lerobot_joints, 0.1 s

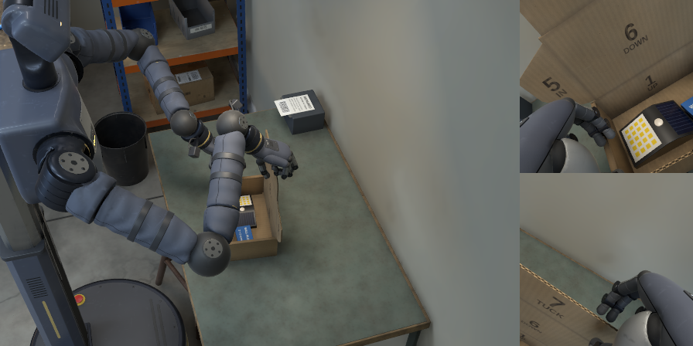R joints 62 33 -62 112 35 -97 68, 549 -115 279, 1 0 -100, 99 -11 1, 27, tips 15 26 124, 23 68 125, 6 67 125, -10 41 66, -21 39 60. L joints 53 39 -91 115 17 -66 86, 458 69 95, -1 -14 -99, -99 11 -1, 36, tips 15 -21 125, 24 -73 126, 7 -71 125, -10 -40 66, -22 -39 60. Torso joints 809. Base. Camera 221 -1229 1543, 17 66 -74, 97 -25 0
{"right_j1.pos": 61.6, "right_j2.pos": 33.0, "right_j3.pos": -62.0, "right_j4.pos": 112.2, "right_j5.pos": 35.0, "right_j6.pos": -97.2, "right_j7.pos": 67.9, "right_grip.pos": 28, "right_thumb_x.pos": 15.4, "right_thumb_y.pos": 25.9, "right_thumb_z.pos": 124.1, "right_index_x.pos": 23.3, "right_index_y.pos": 68.1, "right_index_z.pos": 124.9, "right_middle_x.pos": 6.3, "right_middle_y.pos": 67.3, "right_middle_z.pos": 125.2, "right_ring_x.pos": -9.6, "right_ring_y.pos": 40.5, "right_ring_z.pos": 66.0, "right_little_x.pos": -21.3, "right_little_y.pos": 38.8, "right_little_z.pos": 59.9, "left_j1.pos": 53.3, "left_j2.pos": 39.0, "left_j3.pos": -91.0, "left_j4.pos": 114.8, "left_j5.pos": 16.7, "left_j6.pos": -66.1, "left_j7.pos": 86.5, "left_grip.pos": 37, "left_thumb_x.pos": 15.2, "left_thumb_y.pos": -21.3, "left_thumb_z.pos": 124.7, "left_index_x.pos": 23.6, "left_index_y.pos": -72.6, "left_index_z.pos": 125.7, "left_middle_x.pos": 6.6, "left_middle_y.pos": -71.1, "left_middle_z.pos": 125.1, "left_ring_x.pos": -10.0, "left_ring_y.pos": -40.0, "left_ring_z.pos": 66.0, "left_little_x.pos": -21.6, "left_little_y.pos": -39.0, "left_little_z.pos": 59.9, "t1.pos": 808.6, "forward.pos": 0.0, "left.pos": 0.0, "turn_left.pos": 0.0}

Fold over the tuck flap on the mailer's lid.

{"right_j1.pos": 61.7, "right_j2.pos": 32.9, "right_j3.pos": -62.0, "right_j4.pos": 111.8, "right_j5.pos": 35.1, "right_j6.pos": -97.0, "right_j7.pos": 67.7, "right_grip.pos": 21, "right_thumb_x.pos": 15.3, "right_thumb_y.pos": 28.6, "right_thumb_z.pos": 124.1, "right_index_x.pos": 23.4, "right_index_y.pos": 65.1, "right_index_z.pos": 125.0, "right_middle_x.pos": 6.3, "right_middle_y.pos": 62.2, "right_middle_z.pos": 125.2, "right_ring_x.pos": -9.6, "right_ring_y.pos": 40.5, "right_ring_z.pos": 66.1, "right_little_x.pos": -21.1, "right_little_y.pos": 38.8, "right_little_z.pos": 60.0, "left_j1.pos": 52.8, "left_j2.pos": 38.8, "left_j3.pos": -91.4, "left_j4.pos": 113.9, "left_j5.pos": 16.8, "left_j6.pos": -65.2, "left_j7.pos": 86.4, "left_grip.pos": 41, "left_thumb_x.pos": 15.7, "left_thumb_y.pos": -20.2, "left_thumb_z.pos": 125.1, "left_index_x.pos": 23.6, "left_index_y.pos": -72.6, "left_index_z.pos": 125.7, "left_middle_x.pos": 6.6, "left_middle_y.pos": -76.7, "left_middle_z.pos": 127.0, "left_ring_x.pos": -10.1, "left_ring_y.pos": -40.0, "left_ring_z.pos": 66.1, "left_little_x.pos": -21.4, "left_little_y.pos": -39.0, "left_little_z.pos": 60.0, "t1.pos": 808.0, "forward.pos": -0.1, "left.pos": 0.0, "turn_left.pos": 0.0}
